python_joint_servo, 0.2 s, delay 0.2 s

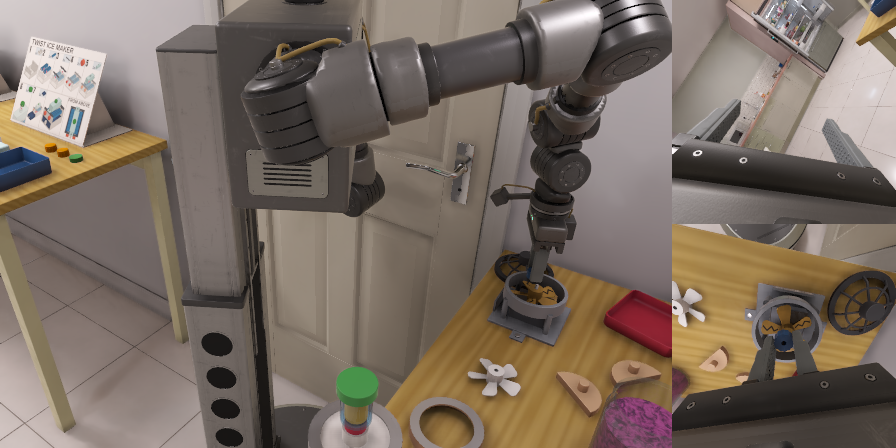R joints 108 -4 -135 102 -42 9 -161, 470 -41 109, 1 0 -100, 11 99 0, 24. L joints 13 0 142 139 68 -9 -109, -279 238 212, -87 -50 -2, -15 30 -94, 110. Torso joints 838. Base. Camera 168 -881 679, -6 86 -51, 100 8 1
right.servo_j([1.886, -0.075, -2.349, 1.779, -0.732, 0.154, -2.808])
right.gripper.move(0.024)
left.servo_j([0.233, 0.002, 2.483, 2.431, 1.184, -0.159, -1.904])
left.gripper.move(0.110)
torso.move(0.838)
base.move(0.000, 0.000, 0.000)

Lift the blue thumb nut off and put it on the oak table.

right.servo_j([1.853, 0.027, -2.192, 2.027, -0.909, 0.008, -1.904])
right.gripper.move(0.000)
left.servo_j([0.234, 0.003, 2.482, 2.430, 1.184, -0.157, -1.905])
